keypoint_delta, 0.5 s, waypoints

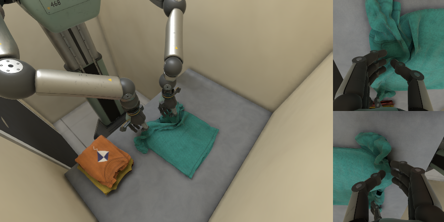R -147 718 394, 4 100 -1, -87 5 48, 11, tips 0 -16 145, 23 13 147, 0 13 147, -23 14 146. L 0 723 485, 1 100 -5, 73 -4 -68, 8, tips 0 13 145, 23 -13 146, 0 -12 146, -23 -12 147. Base. Camera 785, -1 82 57, 100 2 0

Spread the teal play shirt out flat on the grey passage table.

R509506510495501504506500496t500506498i500497499m500497499r500498499 L501527499494500506505499495t500496499i500502500m500502500r500503500 B500500500
